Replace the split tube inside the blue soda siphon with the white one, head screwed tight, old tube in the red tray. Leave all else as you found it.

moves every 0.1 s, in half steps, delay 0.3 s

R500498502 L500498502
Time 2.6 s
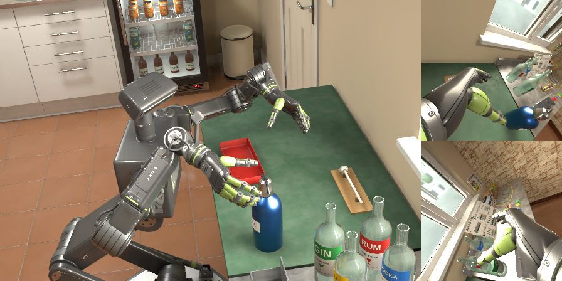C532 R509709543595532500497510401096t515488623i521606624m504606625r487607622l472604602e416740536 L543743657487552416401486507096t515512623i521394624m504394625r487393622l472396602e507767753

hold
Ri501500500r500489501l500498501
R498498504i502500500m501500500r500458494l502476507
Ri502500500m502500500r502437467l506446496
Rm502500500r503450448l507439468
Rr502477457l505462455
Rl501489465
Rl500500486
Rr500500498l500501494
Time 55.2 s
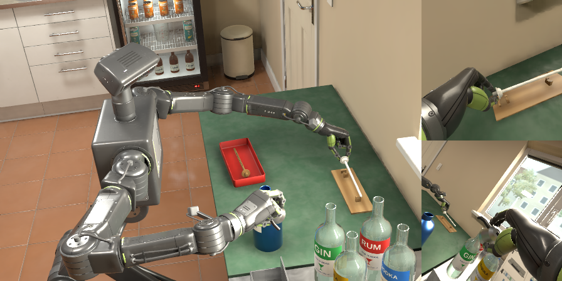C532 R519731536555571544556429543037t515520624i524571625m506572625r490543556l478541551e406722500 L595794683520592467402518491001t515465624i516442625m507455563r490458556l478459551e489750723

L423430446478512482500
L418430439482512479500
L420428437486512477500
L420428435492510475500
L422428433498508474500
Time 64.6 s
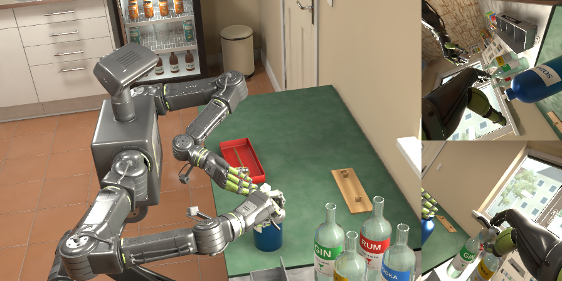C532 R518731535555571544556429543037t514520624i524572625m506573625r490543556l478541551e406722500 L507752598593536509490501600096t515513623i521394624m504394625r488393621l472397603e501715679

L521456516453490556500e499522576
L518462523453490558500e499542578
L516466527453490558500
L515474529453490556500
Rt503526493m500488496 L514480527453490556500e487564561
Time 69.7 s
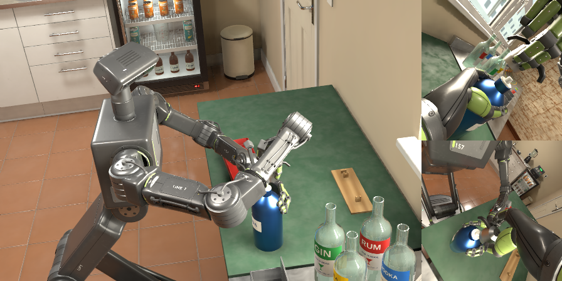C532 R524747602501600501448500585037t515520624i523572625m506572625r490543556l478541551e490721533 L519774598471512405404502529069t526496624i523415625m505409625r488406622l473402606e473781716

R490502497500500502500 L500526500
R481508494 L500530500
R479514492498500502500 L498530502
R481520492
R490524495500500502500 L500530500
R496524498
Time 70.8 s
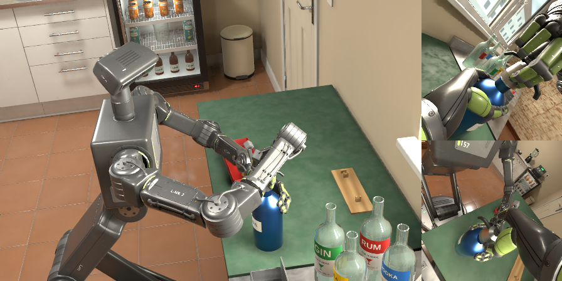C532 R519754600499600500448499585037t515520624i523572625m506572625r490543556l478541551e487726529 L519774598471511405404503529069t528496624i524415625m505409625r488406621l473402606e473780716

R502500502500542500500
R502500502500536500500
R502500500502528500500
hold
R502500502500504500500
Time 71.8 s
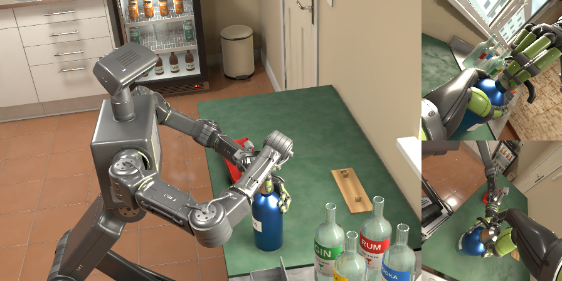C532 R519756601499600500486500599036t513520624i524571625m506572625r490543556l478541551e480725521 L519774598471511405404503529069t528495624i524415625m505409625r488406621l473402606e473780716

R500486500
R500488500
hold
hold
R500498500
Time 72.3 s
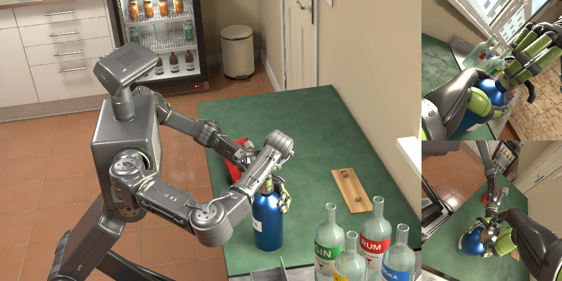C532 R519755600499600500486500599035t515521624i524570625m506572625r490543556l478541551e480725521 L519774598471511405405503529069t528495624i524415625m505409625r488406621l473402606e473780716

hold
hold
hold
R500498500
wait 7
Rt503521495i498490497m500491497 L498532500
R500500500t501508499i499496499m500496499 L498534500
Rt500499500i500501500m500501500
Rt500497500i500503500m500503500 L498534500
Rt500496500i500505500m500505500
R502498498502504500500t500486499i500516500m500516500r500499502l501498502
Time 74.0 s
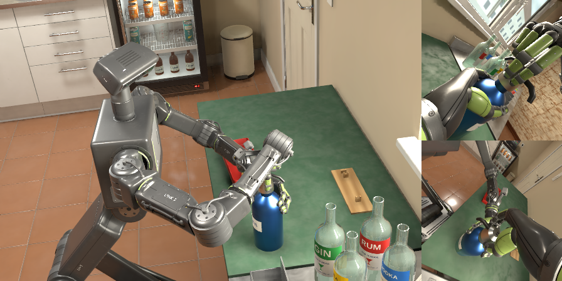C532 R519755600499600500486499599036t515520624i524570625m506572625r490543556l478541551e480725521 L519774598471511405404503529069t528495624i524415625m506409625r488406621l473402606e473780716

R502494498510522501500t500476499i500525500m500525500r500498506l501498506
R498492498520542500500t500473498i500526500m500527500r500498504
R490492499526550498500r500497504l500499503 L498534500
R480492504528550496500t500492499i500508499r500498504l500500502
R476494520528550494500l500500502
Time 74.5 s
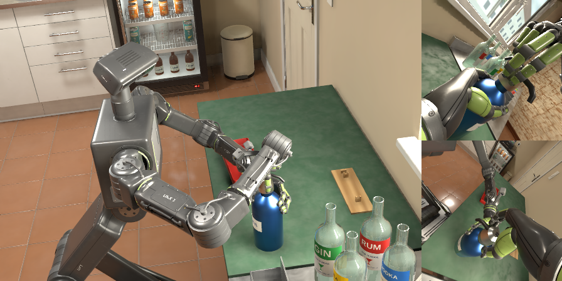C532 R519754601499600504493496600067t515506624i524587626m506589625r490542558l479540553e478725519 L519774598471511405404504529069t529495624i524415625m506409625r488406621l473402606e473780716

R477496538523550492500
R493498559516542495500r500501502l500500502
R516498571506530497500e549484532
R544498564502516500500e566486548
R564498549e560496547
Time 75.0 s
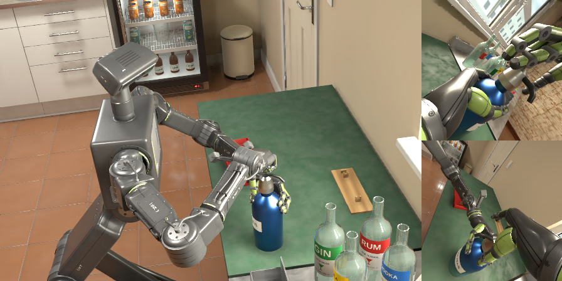C532 R515753606512596525538472588096t515488623i524604625m506606625r490539564l479539558e464727508 L519774598471511405404504529068t529495624i524415625m506409625r488406621l473402606e473780716

R578498519500502500500e541502535
R581500489t496504501e522502520
R569500458t494504501
R547500438t492502500
R518500426t491500500
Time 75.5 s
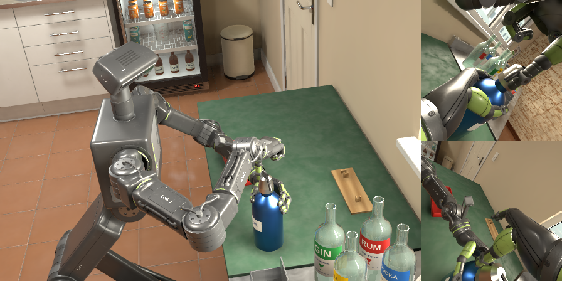C532 R526752620516595527550469581096t520486622i524604625m506606625r490540566l478539560e477725518 L519774598471511405405504529068t529495624i524414625m506408625r488406621l473402606e474780716

R487502425t491497498
R457502442t494495498
R437502463t498493497
R429502496t501493498
R432502526t504492498
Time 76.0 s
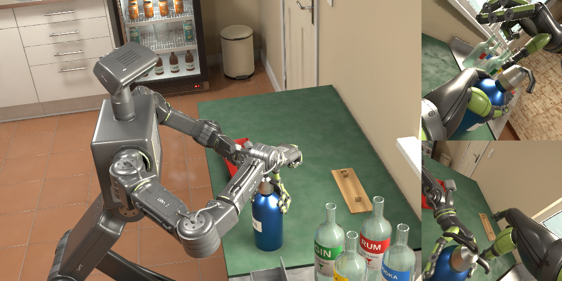C532 R534752606517595526550469581096t513494625i524604625m506606625r490540566l478539560e471727513 L519774598471511405405504530068t529495624i524414625m506408625r488406621l473402606e473780716

R450502553e515490509
R476502568t506496499e542490524
R508502574t508499500e564496543
R536502567t510502502e567496550
R560502545t509506503
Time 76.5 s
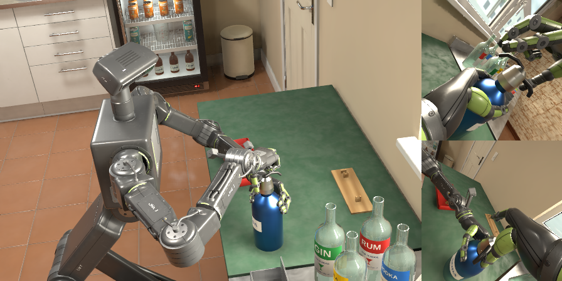C532 R518752607517595526550469581096t508485621i524604625m506606625r490540566l478539560e464726509 L519774598471511405404504529068t529495624i524414625m506408625r488406621l473402606e473780716

R574502520t507508503
R575502487t502509503
R567504458t500508503
R543504436t496507503
R517504424t494504502
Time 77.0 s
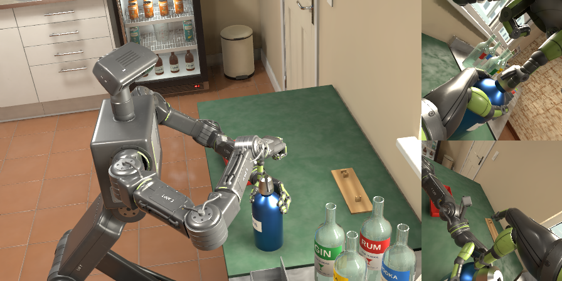C532 R527752621515595526550470581096t521482621i524604625m506606625r490540566l478539560e479725519 L519774598471511405405504529068t529495624i524414625m506408625r488406621l473402606e474780716

R483504425t492499500
R456504438t491494498
R435504466t491491497
R427502494t495489496e455492472
R434502528t499490497
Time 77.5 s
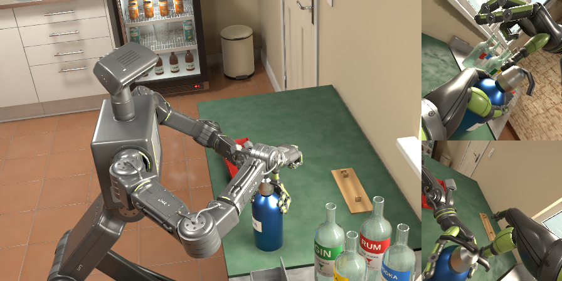C532 R534752606516595526550469581093t522497626i524604625m506606625r490540566l478539560e471728513 L519774598471511405405504530068t529495624i524414625m506408625r488406621l473402606e473780716

R450502553t503492498
R480502570t505496499
R509502576t507500501
R540502565t507504502
R562502545t506507503
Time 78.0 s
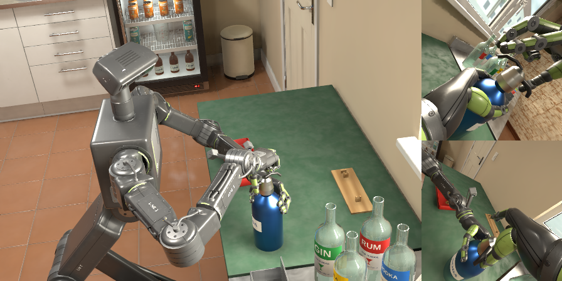C532 R517753607517595526550469581096t509484621i524604625m506606625r490540566l478539560e464727509 L519774598471511405405504529068t529495624i524414625m506408625r488406621l473402606e473780716

R574502516t504509503e535500529
R577502485t501510504e515502513
R564502456t498510504e493504491
R543502436t495508503
R511502425t492504501
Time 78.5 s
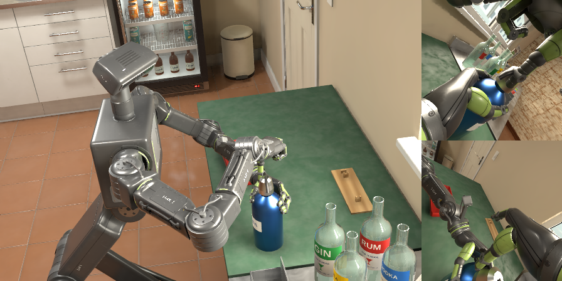C532 R527753621515595526550470581096t519481620i524604625m506606625r490540566l478539560e479726519 L519774598471511405405504529068t529495624i524414625m506408625r488406621l473402606e474780716

R483504425t491500499
R455504442t492495498
R435502464t495491497
R431502494t499489497
R439502517t502490497
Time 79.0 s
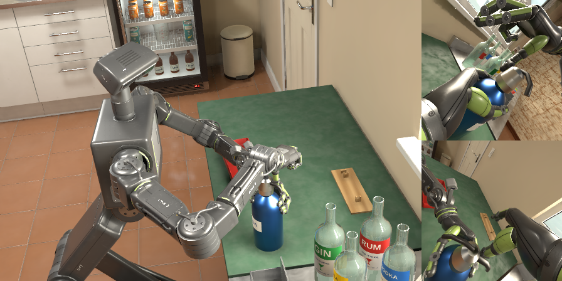C532 R534753606516595526550469581092t517498626i524604625m506606625r490540566l478539560e471728513 L519774598471511405405504530068t529495624i524414625m506408625r488406621l473402606e474780716

R457502532t504491498
R473502536t506495499
R487500531t508497500e517492507
R494500521t508500501
R499500510t508502501
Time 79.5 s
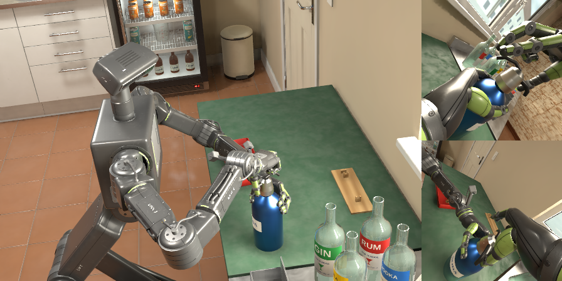C532 R518753605516595526550469581096t508486622i524604625m506606625r490540566l478539560e463728508 L519774598471511405405504530068t529495624i524414625m506408625r488406621l473402606e474780716

Rt507504502
Rt506505502
R502498502t505505502
R502500502500502500500t502505501i500495500m500494500
R506502495496506504500t499503501i500488500m500488500 L500540502
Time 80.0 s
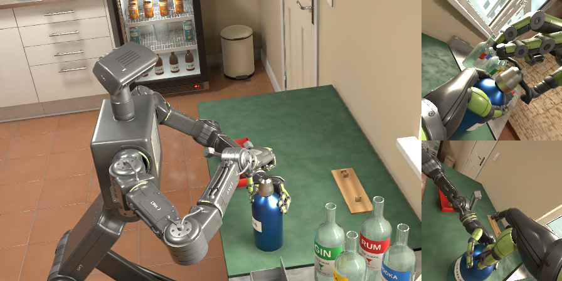C532 R516754610516595526550469581096t515483621i524604625m506606625r490540566l478539560e465727509 L519774598471511405405504529068t529495624i524414625m506408625r488406621l473402606e473780716

R511506489493512507500i500490500m500488500 L500546502
R515508487489516509500i500494499m500488500
R517508484487518511500t499501500i500497499m500494500 L500546502
R519510482485518513500t500509502i499500500m500498500l501500499 Lt490455492r499507500
R519510482485518513500t500509501i500497499m500496500l501500500
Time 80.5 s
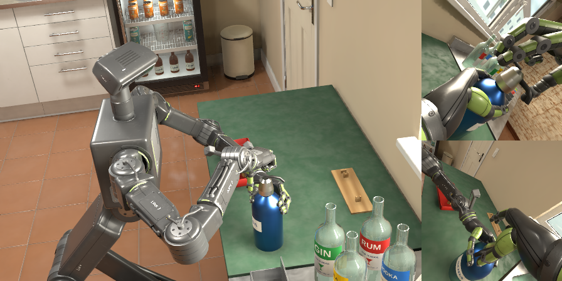C532 R516754609515596523554473580091t516487623i524592626m506595625r490540566l478539560e466726510 L519774598471511405405504529068t530495624i524414625m506408625r488406621l473402606e474779716

R519510484485518511500t500516501i500496500
R517510486485518511500t500513500
R515510487487516511500t500504500i500497500m500498500
R511510489491512511500t500511500i500492500m500493499r500500499l500500498
R507508491495508506500t501521499i499487499m500488498r500500497
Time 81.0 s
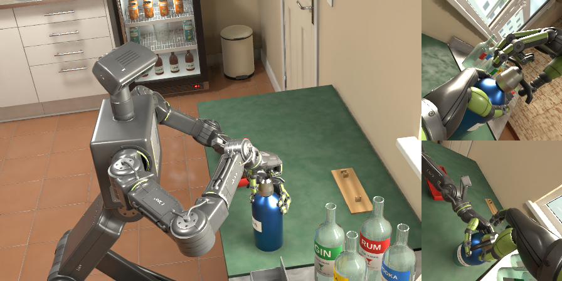C532 R520757604507599508569489572074t515499624i524588625m506587625r490540565l479539559e471723513 L519775598471511405405505529068t531495624i525414625m506408625r488407621l473402606e474779716

R501506494t501524498i499488499m500489498l500500497
R497506494t499496500i500506500m500506501r500500502l500500502
R500504496t499492500i501511501l500500502
R502504500t498489500
R502504500t500496499r500500502
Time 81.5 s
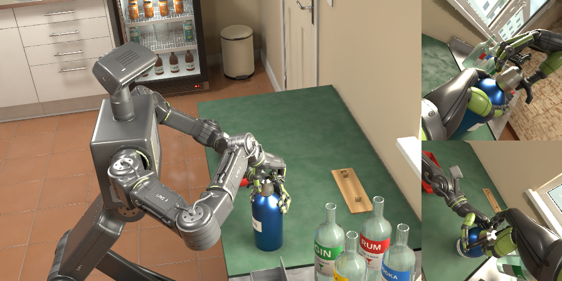C532 R521758601501600500576499565045t516515625i523575625m506575623r490540564l479539557e473722515 L519775598471511405405505529068t531495624i525414625m506408625r488407621l473402606e474779716

hold
R502504500t500501500
Rr499501501
hold
Rt500506500i500496500m500495500r500501500
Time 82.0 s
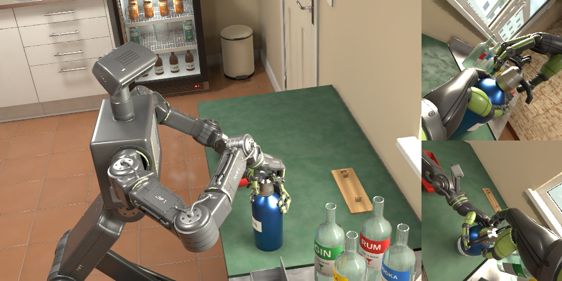C532 R520758600501600501576499565063t515508624i524585626m506585625r490540567l479539559e472722514 L519775598471511405404505529068t531495624i525414625m506408625r488407621l473402606e474779716

R500504502500502502500t500505500r500500499
R498506502498504502500t500505500i500496500m500495500
R498506502498504502500t500504500i500495500m500495500
R498504502500502502500t500504500i500495500m500495500
R500504502500502502500t500504500i500495500m500495500
R500504502500504502500t500504500i500494500m500495500
R502504502500508500500t500504500i500494500m500495500
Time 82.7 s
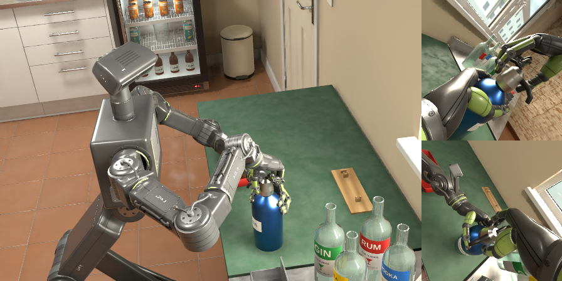C532 R520758600501600500578499562051t515513624i524580626m506579625r490540567l479539559e473722514 L519775598471511405404505529068t531495624i525414625m506409625r488407621l473402606e474779716

R502504500500512500500t500504500i500494500m500499500
R502504500500522502500t500499500i500498500
R502502500498532502500t502517497i499491498m500492498r500500498l500500499
R502502500498538500500t504533490i498483495m499483494r500500497l500500497e518484517
R504502498500538500500t506545481i497476492m499476490r500500497l501500497
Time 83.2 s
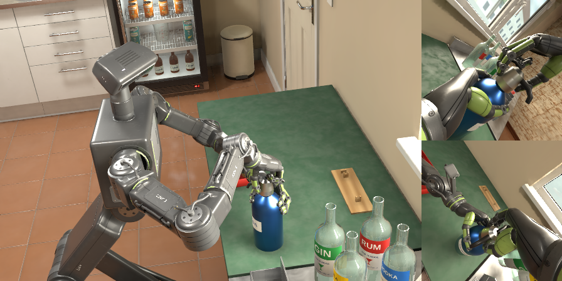C532 R520758600501600501583499556040t515518625i524573626m506574626r490540566l479539559e473722515 L519775598471511405405505529068t531495624i525414625m506408625r488407621l473402606e474779716

R504502498500538500500t506543482r500500497
R504502496498540500500t507543482i496476493m499475490r500500497l501501498
R504502496498540500500r500500497l501501498
R504502496498538502500t508543482m498474490r500500497l500500498
R504502496500534502500i497476492r500500497l500500498
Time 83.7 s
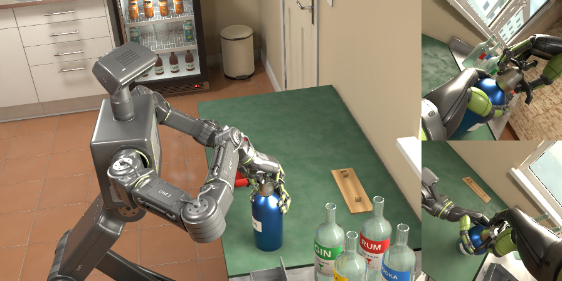C532 R519758601501600501597499526036t513522624i525571625m507574625r490540563l479539556e477719519 L519775598471511405405505529068t531495624i525414625m506408625r488407621l473402606e474779716

R503502494498528500500
R503502494498526500500t512543481r500501498l500501498 L498544502
R503502494498526502500
R503502494498526502500e514486519
R503502494500526502500t514543481i495477492r500501499l500501499
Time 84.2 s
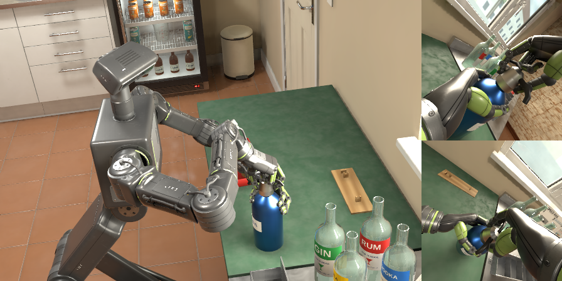C532 R519758601501600501600499496035t510522624i525571625m506574625r490540559l479540553e483717525 L519775598471511405405505530068t531495624i525414625m506408625r488406621l473402606e474779716

R501502492500524502500
R501502492498518502500t517544481m499473489
R501502492498516502500r499501499
R501502494498516502500
R501502494498514502500t518544481r500501499
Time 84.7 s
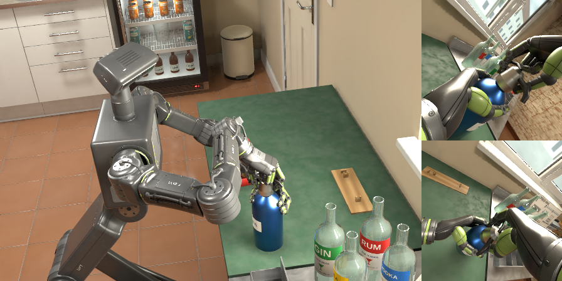C532 R520758601501600501597499478035t508522623i525570625m507574625r490541557l478542551e486715529 L519775598470511405405505530068t531494624i525414625m506408625r488406621l473402606e475779716

R501502494498514502500
R501502494498516502500t520544480r500501499
R501502494498516502500e507488513
R501502494498516502500t521545480i495477492
R501502494498518504500e507486515
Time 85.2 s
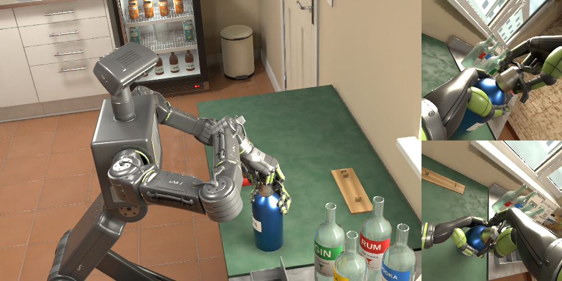C532 R520758601501600501596499471035t508522623i525570625m510574625r490542556l478542551e488715531 L519775598470511405405504531068t531494624i525414625m506408625r488406621l473402606e475779716

R499502494498518504500
R499502494498518502500t522545480i496476492m495472488e508488517
R502502496498518502500
R502502496498518504500e508484517
R500498498500498500500e500504496 L500500498500500500500
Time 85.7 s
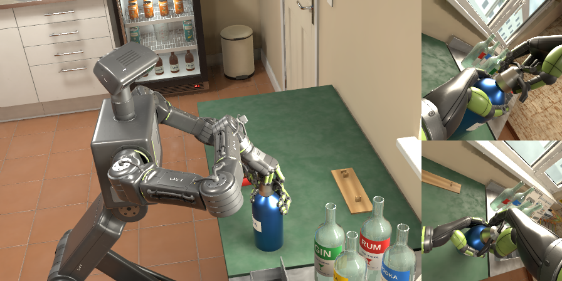C532 R520758601501600501594499465035t508522623i525570625m510574625r490543556l478542551e488712532 L519774598470511405405504531068t531494624i525414625m506408625r488406621l473402606e475778717

Re499512494
R500500498
Rm499477490 Lt492461492i498521496r501508500l502504502
R498500502
R498500502500504500500t507525493i497488497m500488496
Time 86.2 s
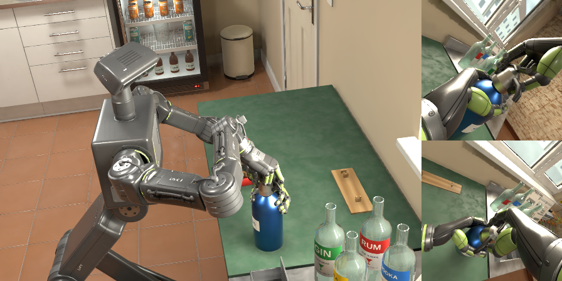C532 R520758600502600501594498467035t517520624i525570625m506571625r490543556l478542551e488712532 L519772597467510406406506533059t529489624i522419625m504411625r487407621l471400605e476777716

R498500500500502500500t500499500i500499500m501500500
R498500500500498502500t500498500i500502500m501502500
R500500502498492502500t501496500i500504500m500503500
R498500502498490502500t500491500i500510500m500509500r500499502l500499501
R498500502498488500500t499484499i499517499m500518499r500498506l500500503
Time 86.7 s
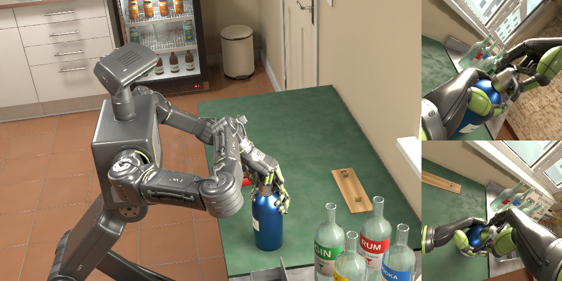C532 R520758600502600501594498466037t517520624i525571626m506572625r490543556l478542551e488712532 L519772597468510406406506533058t529489624i522420625m504412625r487408621l471400605e476778716

R500498502500486500500t498489500i499512500m500512500r500499504l500499503
R500496502500486502500t498496500m500505500r500497504l501498506
R500486502498488502500r500499505 L503514508t495480498i499510499m500506499r500504500l501502501
R500472502500490500500i500499500l500500503 Lt499500500i500501500m500500501r500500501l500499500
R500458502500494500500r500501503l500500502 L503512508504496504500t500502500i500498500m500498500r500498500l500498499
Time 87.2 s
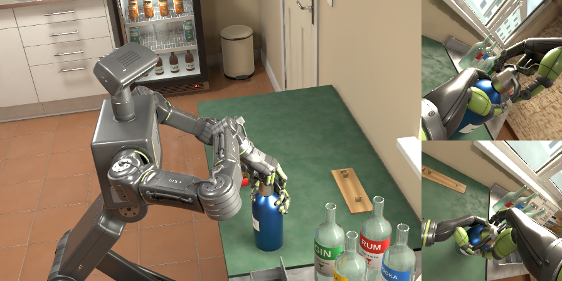C532 R520758601501600500597499476068t516505624i524587625m506588625r490541560l478541553e486713530 L519772597468510406405506532058t530489624i522420625m504412625r487408621l471400605e476778716

R500444502e492468501 L503508510t499503500i500496500m500496500r500496500l500497498
R500440502499498494500r500500501 L503502512502498504500t494510501i499488500m500490499r500490499l500496498
R498442502499500486500 L503498512502498504500t490521499i498478499m500482499r501489500
R500446502496500478500 L501494508t487522497i498479498m500486500l500497498
R502452502495500470500 L501490506502498502500t485515496i499491499m500493500r501495500
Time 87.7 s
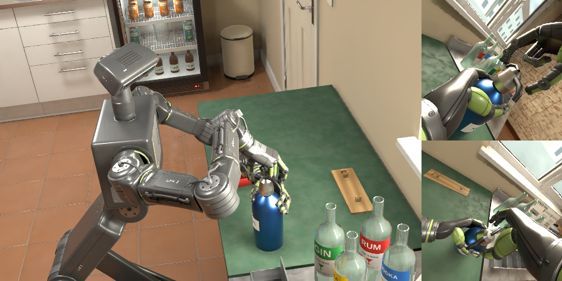C532 R520750601500600500599500484066t515506624i524587625m506587625r490540565l478539559e485709529 L519773597470511405405504531066t533494623i523416625m505409625r487405622l471398604e475778716

R504458500495500468500 L501490506502498502500t492502499i500499499m499500500r500498500
R504462500495500468500 L498490504502498502500t497496501i500501500l500498499
R504470500496500472500 L498490504502498502500t500496502m500501500
R502478500496500480500 L501486506502498502500t500498501
R500488502499500488500 L501480508
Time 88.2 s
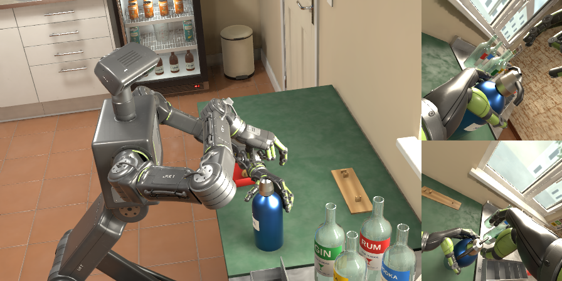C532 R522736601521598497596479484066t515506624i524587625m506587625r490540566l478539559e483702530 L520773599471513405404501529096t515517621i521395624m504393625r488393621l472398604e474779717

R498494502 L501474508
L503474516
L507476530
L512480545
L515484555
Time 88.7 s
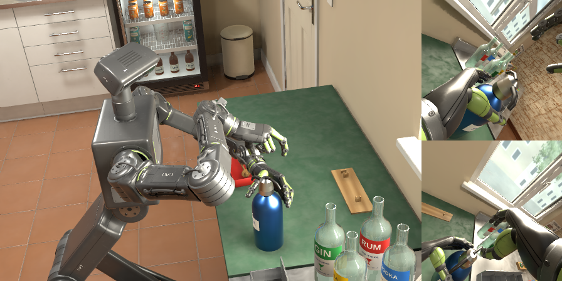C532 R523731600537593495592463485066t515506624i524587625m506587625r490540566l478539559e482701530 L521769601472514405404499528096t515512623i521394624m504393625r487393621l472396602e474779717

L515486561
L515484561
L517484559
L517488557
L512490547
